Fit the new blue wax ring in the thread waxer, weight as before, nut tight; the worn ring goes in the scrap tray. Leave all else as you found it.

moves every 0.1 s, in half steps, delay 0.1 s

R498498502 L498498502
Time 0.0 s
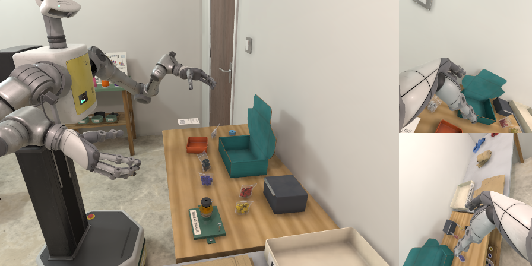C525 R452579399579523556546537420104t509490633i525612635m507613635r489613631e321593387 L503582562540545420411498454104t509510633i525388635m507387635r489387631e415616642

Li499500500m500502500
Li497500500m499521498r499511501
Li494500500m498547484r499545493
Li493500500m500558458r500563468
Lm501542454r501554444
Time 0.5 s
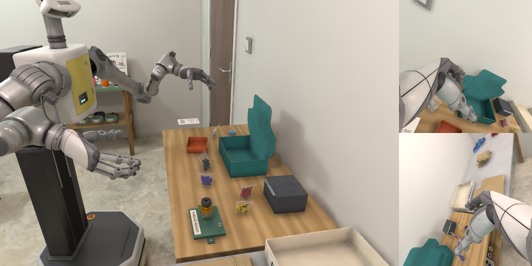C525 R452579399579523556546537420104t509490633i525612635m507613635r489613631e321593387 L503582562540545420411498454083t509510633i519388634m505435618r487432623e415616642

Li497500500m502518467r502525449
hold
Lm500502493
Lm500500495r500500498
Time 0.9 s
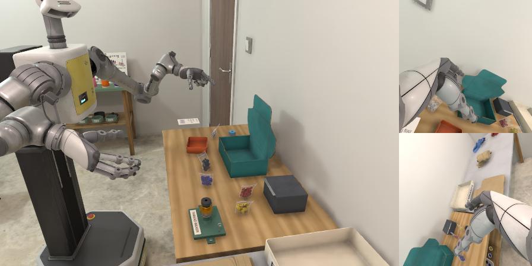C525 R452579399579523556546537420104t509490633i525612635m507613635r489613631e321593387 L503582562540545420411498454073t509510633i516388634m507453584r489457572e415616642

Ri499500500m500498500 Lm500500496
Ri497500500m499479498r500489501
Ri494500500m498453484r499455493
Ri493500499m500441458r499437468
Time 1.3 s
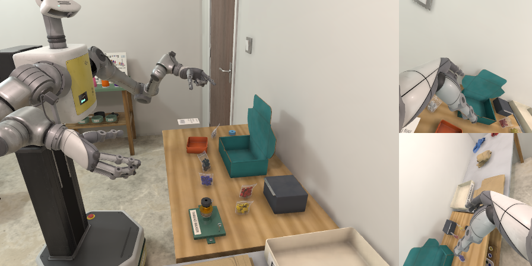C525 R452579399579523556546537420094t509490633i522612635m505589632r488596632e321593387 L503582562540545420411498454073t509510633i516388634m507453581r489457572e415616642

Rm501458454r500446443
Rm502482466r501475449
Rr501494476
Rm500499493r501499493
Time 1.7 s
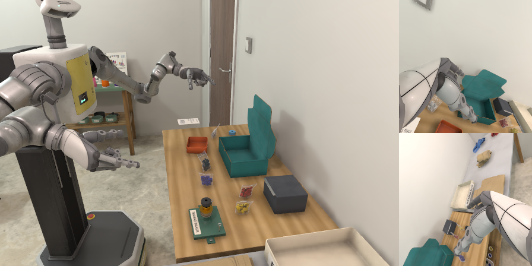C525 R452579399579523556546538420073t509490633i517612634m507547585r489543575e321593387 L503582562540545420411498454073t509510633i516388634m507453581r489457572e415616642

Rm500500495r501500497
hold
Rr500501498 B501494504
B502483512
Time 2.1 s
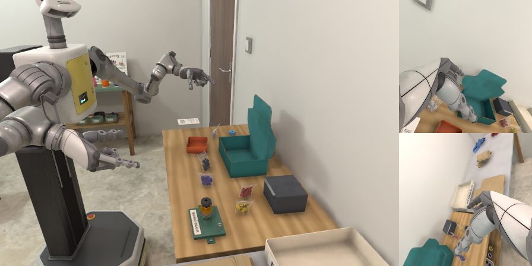C525 R453579399579523557546537420073t509490633i517612634m507547580r490543572e322593386 L503582562540545420411498454073t509510633i516388634m507453581r489457572e415616642

B505470522
B507459530
B509449536
B510443541
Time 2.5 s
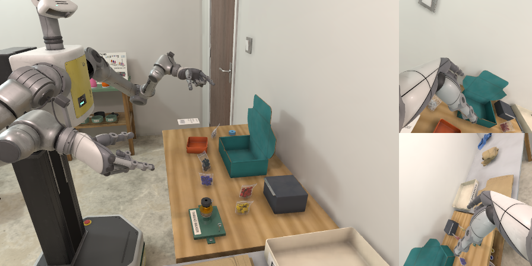C525 R466579391574523563553537424073t509490633i517612634m507547580r489543571e336593368 L503582558547545424415498447073t509510633i516388634m507453581r489457572e408616630

B510439544
B511438545
B511441543
B510446539
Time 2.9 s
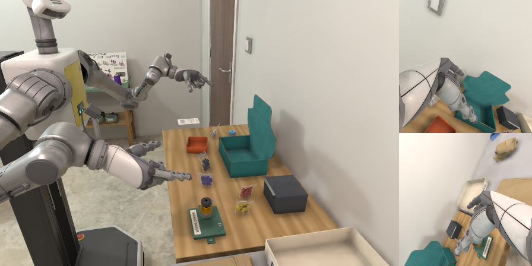C525 R488579381565523572563538432073t509490633i517612634m507547580r489543571e362592341 L502582552557545431423498436073t509510633i516388634m507453581r489457572e398616611

B507454534
B506464527
B504476518
B502488508
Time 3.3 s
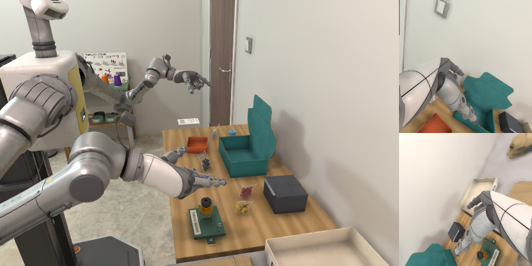C525 R502579377559523577568538437073t509490633i517612634m507547580r489543571e380592327 L502582548562545436429498430073t509510633i516388634m507453581r489457572e393616599

hold
hold
hold
hold
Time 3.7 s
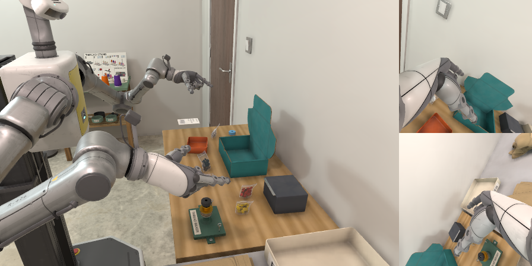C525 R502579378559523578568537437073t509490633i517612634m507547580r489543571e381592327 L502582549562545436429498430073t509510633i516388634m507453581r489457572e393616599

hold
hold
hold
hold
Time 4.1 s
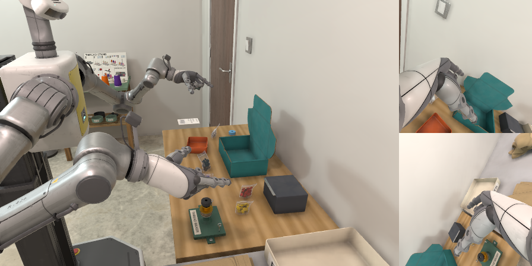C525 R502579377559523578568538437073t509490633i517612634m507547580r489543571e381593327 L502582548562545436429498430073t509510633i516388634m507453581r489457572e394616598

hold
hold
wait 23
R497502508499504504500t500503501i499497501 L495506483502504500500t500497500i500505501
R495508515498508510500t501506501i499490502 L492514460506508503500t501494501i500508501
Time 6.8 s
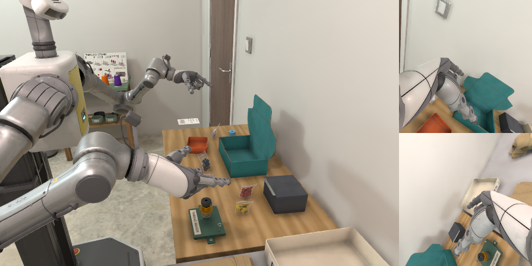C525 R502579377559523577568538437073t509490633i517612634m507547580r489543571e381592326 L502582548562545436429498430073t509510633i516388634m507453581r489457572e394616598

R496512524497514518500t502509500i500487501 L490524438508510503500t501491501i500510501
R498518526496520524500t502510500i500487500 L488532421509514506500t502490500i500510500
R497520530494522525500t501510500i500489500 L486534411511516506500t502490500i500510500
R497520534494522525500t502510500i500490500 L487534407511516506500t502490500i500511500e537508472
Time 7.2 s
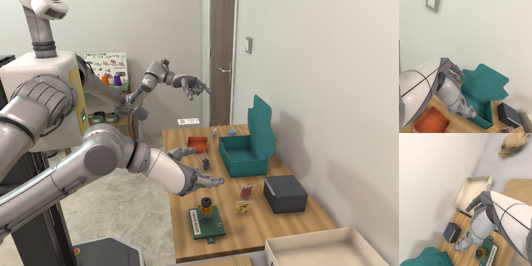C525 R502583382564533570554545429055t510501634i516597635m507547580r489543571e389585323 L500588533555551434423500436056t510499634i516401635m507453581r489457572e399619593

R497520534494524527500t502510500i500490500 L485536404511516506500t502490500i500511500
R497520534494524527500t502510500i500489500 L485536406513518506500t502489500i500511500
R497520534496522528500t502510500i500495500 L485536406513518508500t502490500i500505500
R497522534496522528500t501509500i500495500 L487536407511518508500t501497500i500505500
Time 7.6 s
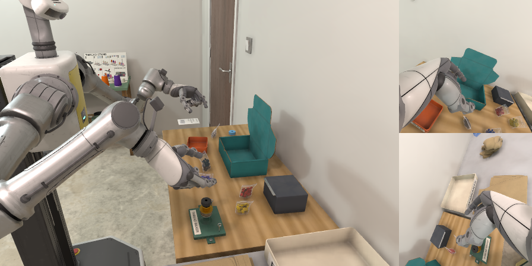C525 R502589388567548556532550420036t512513634i516584635m507547580r489543571e408572320 L497597512544560433416502446036t513486634i516415635m507453581r489457572e408622584

R498522536493522529500t500505500i501494500 L487536407511518506500t500498500e541506458
R499520534494522527500t501522496i503474494m500500497r500500497 L486534409511516506500t500499500e541504458
R497516530496520524500t500497500i500499500m500500501r501500500e587382528 L486530423509514506500e535502461
R497512520497516520500t500497501m500500501r500500501e566410529 L488524435507512505500t501497500
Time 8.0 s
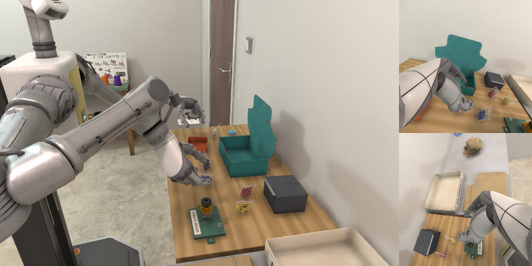C525 R502595395564563543508551414013t515528633i518568633m507547578r489543570e429549324 L494605492534567434410502456031t513483634i516418635m507453580r489457572e416623575

R495512515497514518500t499493502i498512503e559464526 L487520441506512503500t500494499i500508499m500500499r500500499
R497516520497516520500t500499500i499505500e573534526 L489524431508514503500t500499500i500501500m500500499
R499520528498520526500e593576537 L487530417511516506500t500500501i500499500m500499500
R502524535497522528500i500501500e598580546 L490534413511514508500m500500501
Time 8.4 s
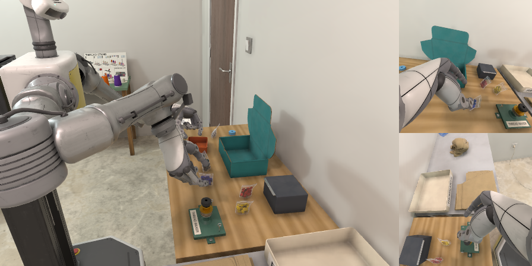C525 R502598398560573533489549413025t514522634i516580635m507547580r489543572e444551330 L492611478525572436406502465026t514480634i517421635m507453580r489457571e422624566

R502524539496522528500e596562558 L488530421509514506500
R500522538494522527500e586548558 L487522441508512503500t500499499
R498520538494522527500e574524555 L490514462504508503500
R499522534496522526500e561492548 L495506481
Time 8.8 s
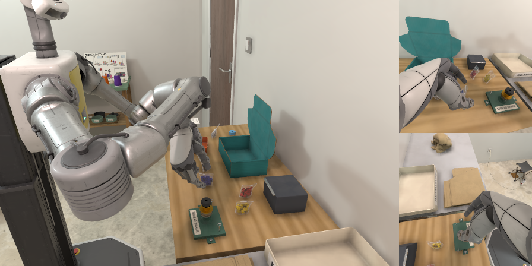C525 R502604405548585521465541416026t514521634i516581636m507547580r489543572e462560341 L490617462517577439403500474028t514480634i517418635m507453581r489457571e427623557

R499522530496522526500e552482543 L495502493500502500500
R502522527496524528500e549486546
R502522525496524528500e544492544
R500522522496522526500e536496538
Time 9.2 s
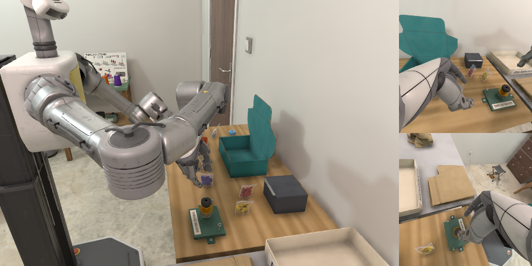C525 R502610411532594511443528423026t514521634i516581636m507547580r489543572e473557351 L489618461516578439403500475028t514480634i517418635m507453581r489457571e428624557

R501520520496522526500e534500540
R500528522496524526500e534506542
R502536523496524526500e532512542
R501534518496520524500e525516534
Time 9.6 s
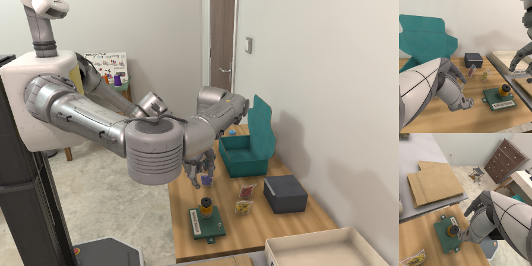C525 R502616415515599503427513433026t514521634i516581636m507547580r489543572e480558359 L489618461516578439403500475028t514480634i517418635m507453581r489457571e428624557

R500528512497516520500e518508525
R499520506498512514500e512500516
R497512504499508508500e508494511
R498504502
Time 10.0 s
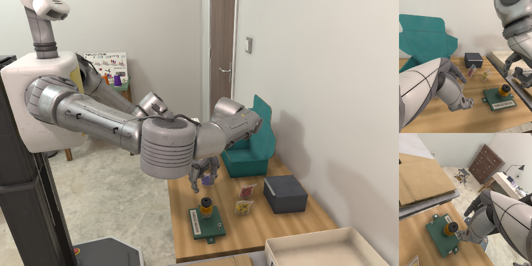C525 R502622417501600500418501442026t514521634i516581636m507547580r489543572e483558363 L489618461516578439403500475028t514480634i517418635m507453581r489457571e428624557

hold
hold
R498498502500500500500
hold
hold
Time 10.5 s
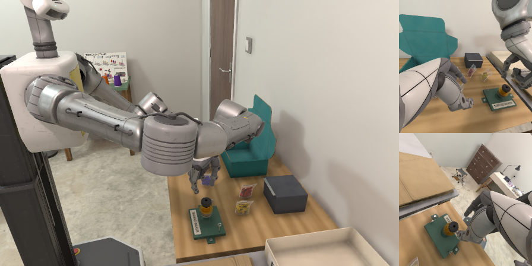C525 R502623417500600500418500443026t514521634i516581636m507547580r489543572e483558364 L489618461516578439403500475028t514480634i517418635m507453581r489457571e428624557

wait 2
R496496501
R494496501 L496496501
hold
L496496501
R498496502
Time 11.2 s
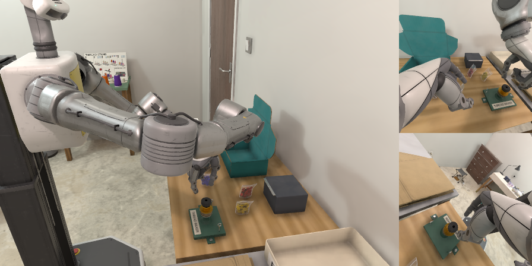C525 R502623417500600500418500443026t514521634i516581636m507547580r489543572e483558363 L489618461516578439403500475028t514480634i517418635m507453581r489457571e428624557

hold
R498502502
R502520498e503496505
R505534495e505492507
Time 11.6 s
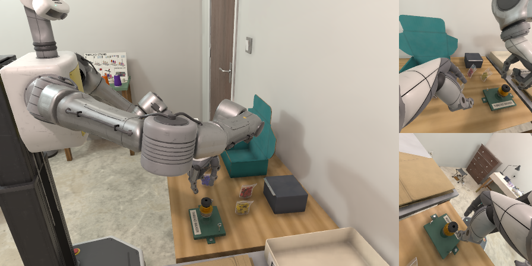C525 R502624417500600500418500443026t514521634i516581636m507547580r489543572e483558364 L489618461516578439403500475028t514480634i517418635m507453581r489457571e428624557

R505542495e505494507
R503544496502500500500t500502501i500497500e507498509
R500536498t501505501i500494500e506500511 Le500498500
R498524500t502508500i500491500e506502511
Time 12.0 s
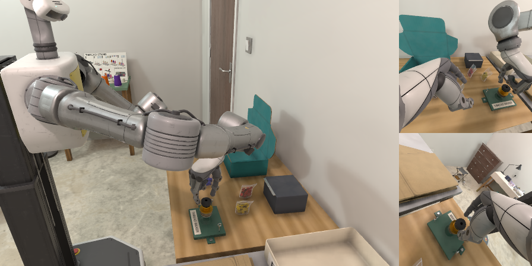C525 R503634416499600500418500443023t514523634i517578636m507547580r489543572e484557365 L489618461516578439403500475028t514480634i517418635m507453581r489457571e428624556

R498510502t501506500i500495500
Rt501505500i500494500
Rt500502499i500497499
Rt501512497i501487497m500500498r500500498
Rt502521494i503479493m500500496r500500497
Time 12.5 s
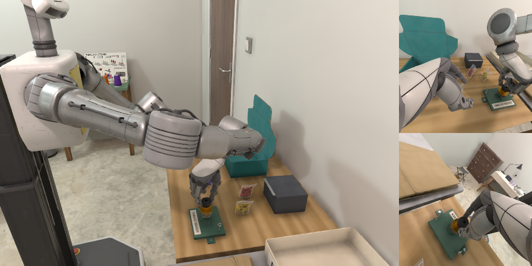C525 R503635416500600500418500443015t515528634i516572635m507547580r489543571e484557366 L489618461516578439403500475028t514480634i516418635m507453581r489457571e427623557

Rt502524492i504475491r500500497
R498498502500486500500t502525492m500500497r500500497
R498498500500444498500t502528491i504472490m500500497r500500497e515472521
R498498500500406498500t502527491m500500497r500500497
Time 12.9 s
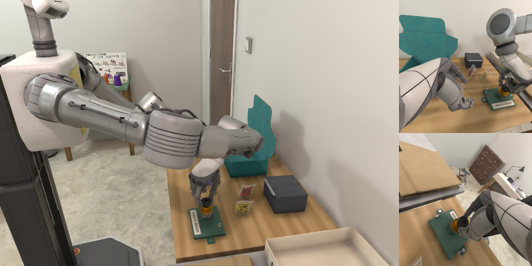C525 R503635416500600501429501429013t515530634i517571635m507547575r489544567e485554367 L489618461516578439403500475028t514480634i517418635m507453581r489457571e428624557

R498496500498390500500t502527491m500500497r500500497
R500498500498388500500t502526491i505474490m500500497r500501497e505468509
R500498502500388498500t502524492i504476491m500500497r500501497
R500498502500386498500t502522493i504478492m500500497r500501497
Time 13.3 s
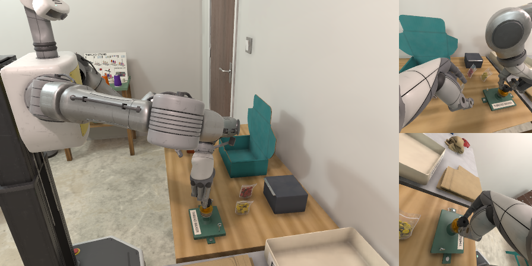C525 R503635416500600501503501400013t515530634i517571635m507547571r489544563e486547368 L489618461516578439403500475028t514480634i516418635m507453581r489457571e428624556

R500498502498386498500t501521494i503478493m500500497
R500498502500388498500t501521494m500501497r500501498
R500498502500388500500t501522493
R498498502500388500500t501521494r500502499
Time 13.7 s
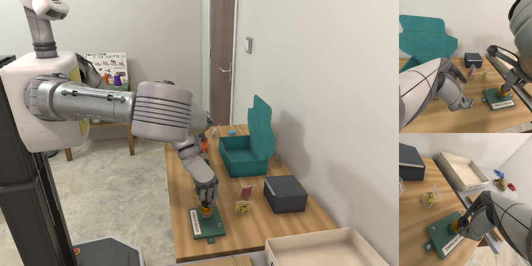C525 R503635415499600500577501436014t515530634i516571635m507548568r489545561e478540359 L489618461516578439403500475028t514480634i517418635m507453581r489457571e428624557

R497498504500390498500t501521494
R497498504502390498500t501520494i504479493
R497498504502388500500t501520494
R495498503502394500500t500513496i502486496e434468455
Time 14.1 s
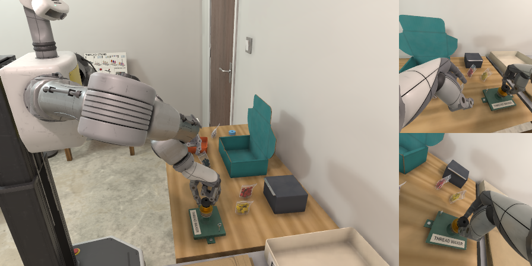C525 R504635415499600499599501514014t515530634i517572635m507548568r489547560e462533344 L489618461516578439403500475028t514480634i516418635m507453581r489457571e428624557

R495498503502420500500t500503499i500497499
R495498505502444500500t500499500i499500500
R495498505502452500500
R493498503502454500500t500499500i501500500
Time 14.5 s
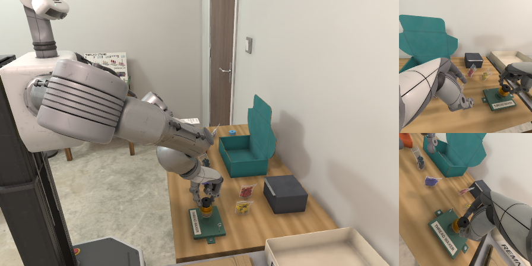C525 R503635416500600499580501560017t515528634i516574636m507548568r489547560e456529340 L489618461516578439403500475028t514480634i516418635m507453581r489457571e428624557

R498498500502468500500t500499500
R500498500502504500500t499496500i500503500
R498500502502534500500
R498498502500546500500m500500501
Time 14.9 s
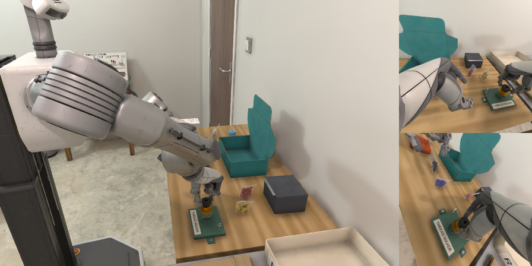C525 R503635416499600500579500561020t514525634i516576636m507548568r489547560e456529340 L489618461516578439403500475028t514480634i517418635m507453581r489457571e428624557

R500496502498548500500t500499500m500499506r500498505
R500498502498564500500m500498508
R500498502498590498500m500498508r500499506e552522531
R502496502498608498500m500500506r500499506
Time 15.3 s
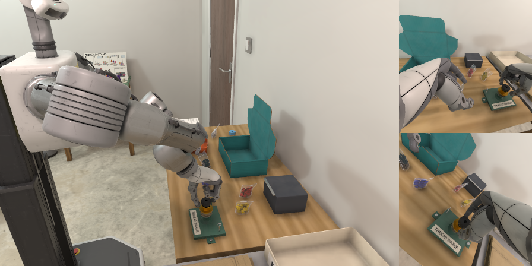C525 R503635415499600501599501517021t514524634i516577636m507546575r489545565e461533343 L489618461516578439403500475028t514480634i516418635m507453581r489457571e428624557

R501496504498612498500m500501504r500499505
R498498502498614500500m500500502r500499504e586542579
R498498502496614499500m500500502r500499502
R498498502496614501500
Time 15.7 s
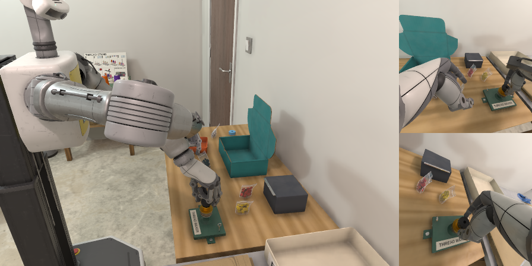C525 R504635415500600502579501438021t514524634i516578636m507546579r489544571e477541357 L489618461516578439403500475028t514480634i516418635m507453581r489457571e428624557

R496498501496614501500
R496498501498614502500e540538555
R495498503498612502500
R497496504498612502500e524510540
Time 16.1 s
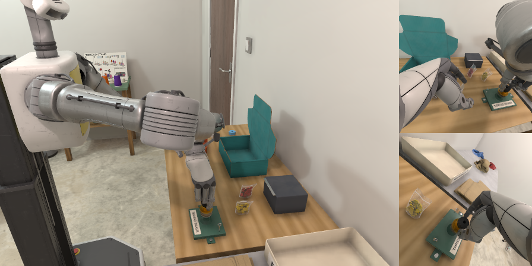C525 R503635416500600501507501400021t514524634i516578636m507546580r489543571e485549367 L489618461516578439403500475028t514480634i516418635m507453581r489457571e428624557

R498496502498614502500e516502527
R500496502500614500500t500503500i500495499
R498498502500614502500t501504500i501493499
R498498500500562502500
